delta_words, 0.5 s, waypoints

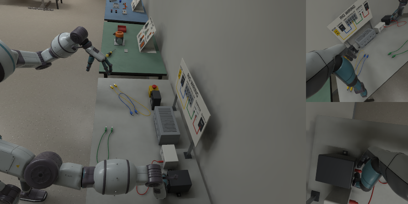R 210 1048 550, 34 58 74, 0 79 -62, 8, tips 24 38 133, 26 79 136, 9 54 92. L -264 780 1162, 0 100 0, -100 0 9, 119, tips 21 14 152, 30 -130 154, 6 -130 154. Base. Camera 1885, 9 65 75, 99 -14 0

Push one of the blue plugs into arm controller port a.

R right 0 close 1t500500500i501500500m500500500 L right 0 close 33i492500499m503575441
